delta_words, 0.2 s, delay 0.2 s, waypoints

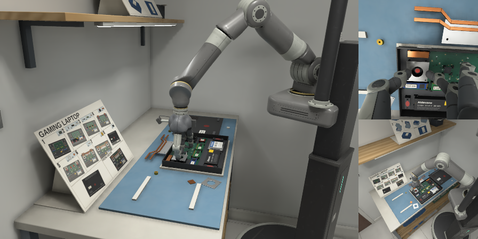R 14 528 1128, 0 100 0, 23 0 97, 35, tips 0 -29 176, 30 108 170, 0 29 178, -30 98 176. Base. Camera 593, 1 32 95, 100 -2 0

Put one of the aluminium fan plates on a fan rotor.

R down 5 tipaway 0 close 15t500512496i500501499m500482494r500500500 B500500500
